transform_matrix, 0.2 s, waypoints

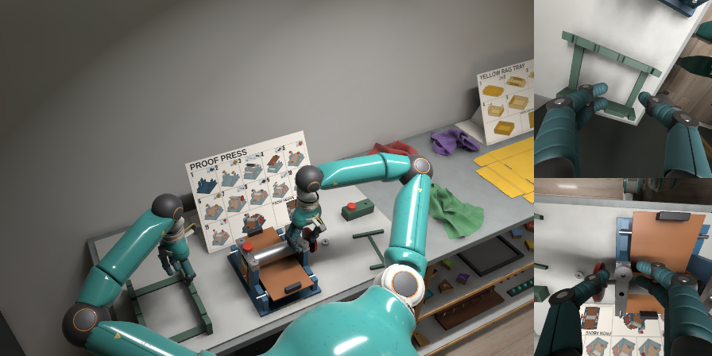R 385 -174 160, 1 0 -100, 2 100 0, 36, tips 0 -28 146, 12 26 147, -12 26 147. L 454 184 181, -1 -1 -100, -98 -20 1, 42, tips 0 30 146, 12 -29 146, -12 -29 146. Base. Camera -371 443 1177, 65 -42 -63, -54 -84 0
right matrix: -1.000 0.015 0.006 0.385 0.015 1.000 0.000 -0.174 -0.006 0.000 -1.000 0.160; gripper: 0.036; thumb: 0.000 -0.028 0.146; index: 0.012 0.026 0.147; middle: -0.012 0.026 0.147
left matrix: 0.204 -0.979 -0.012 0.454 -0.979 -0.204 -0.006 0.184 0.004 0.013 -1.000 0.181; gripper: 0.042; thumb: 0.000 0.030 0.146; index: 0.012 -0.029 0.146; middle: -0.012 -0.029 0.146
base: 0.000 0.000 0.000

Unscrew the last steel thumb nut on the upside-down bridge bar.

right matrix: -1.000 0.016 0.006 0.384 0.016 1.000 0.000 -0.174 -0.006 0.000 -1.000 0.160; index: 0.012 0.027 0.147; middle: -0.012 0.025 0.147
